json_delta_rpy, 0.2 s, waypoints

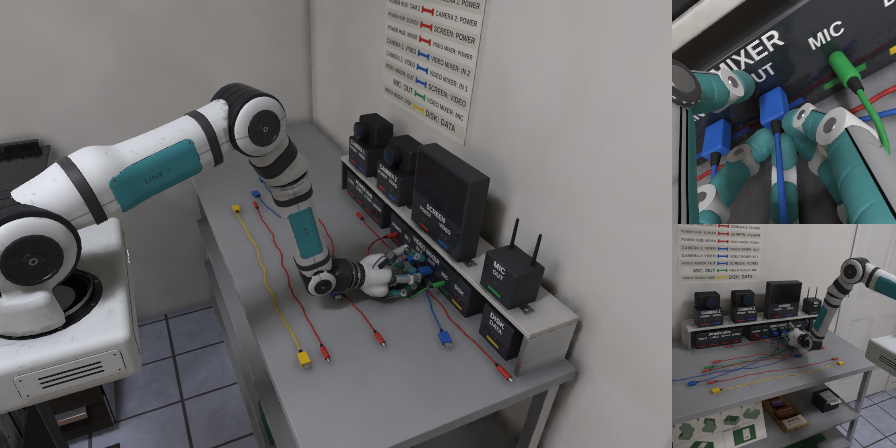R 763 140 32, 96 -4 -27, -27 -9 -96, 27, tips 0 -44 147, 10 -2 147, 7 11 149, -5 7 147, -14 -2 149. Base. Camera 230 -630 755, 33 78 -53, 92 -39 0

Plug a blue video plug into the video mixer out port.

{"arm": {"position": {"x": -1.1, "y": -0.7, "z": -2.0}, "rotation": {"roll": -0.4, "pitch": 0.4, "yaw": 0.0}, "grip": 0.15, "index": {"index_x": -12.2, "index_y": 2.5, "index_z": -6.8}, "middle": {"middle_x": -2.5, "middle_y": -4.5, "middle_z": -2.9}, "ring": {"ring_x": 0.2, "ring_y": -0.3, "ring_z": -1.4}, "little": {"little_x": 11.0, "little_y": 1.5, "little_z": -5.4}}, "base": {"forward": -0.2, "left": 0.4, "turn_left": 0.0}}
